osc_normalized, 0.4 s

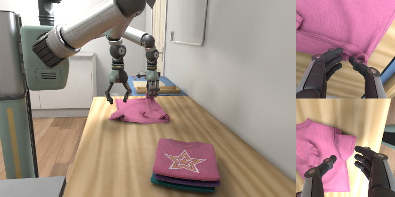R 348 -133 94, -1 0 -100, -98 19 1, 46, tips 0 -33 145, 23 31 147, 0 31 147, -23 31 147. L 588 44 59, 0 0 -100, -3 100 0, 16, tips 0 17 145, 23 -16 147, 0 -16 147, -23 -16 146. Base. Camera 104 -1183 398, 34 90 -27, 94 -35 3

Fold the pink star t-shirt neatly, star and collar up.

[0.000, 0.000, 0.000, 0.000, 0.000, 0.000, 0.26, 0.000, 0.000, 0.000, 0.000, 0.000, 0.000, 0.000, 0.000, 0.000, 0.000, 0.000, 0.000, -0.024, -0.017, -0.149, 0.005, -0.008, -0.048, 0.75, 0.000, 0.000, 0.000, 0.000, 0.000, 0.000, 0.000, 0.000, 0.000, 0.000, 0.000, 0.000, 0.000, 0.000, 0.000]
